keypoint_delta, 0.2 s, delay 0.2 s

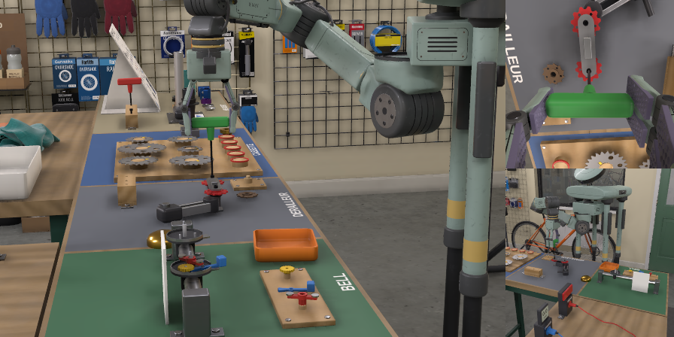R -88 299 1633, 0 100 0, -100 0 -7, 73. Base. Camera 452, 0 23 97, 100 1 0

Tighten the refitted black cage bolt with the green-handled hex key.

R502501500462500431538500570 B500500500
